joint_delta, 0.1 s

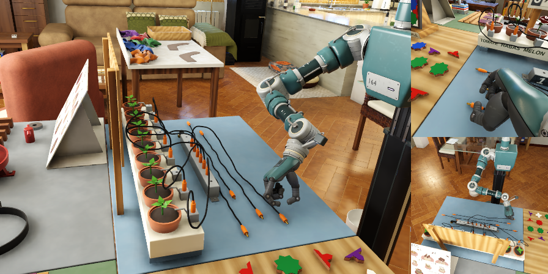R joints 53 18 -85 100 15 -60 105, 505 170 843, 2 52 -85, 100 -4 0, 10, tips 18 30 107, 17 65 108, 7 44 74, -10 40 66, -21 39 59. Torso joints 715. Base. Camera 998 841 1414, -32 -85 -42, -94 33 5

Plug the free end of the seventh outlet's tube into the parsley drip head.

R487496494476489523492501t500500500i500501500m500500500r500500500l500500500 B500500500
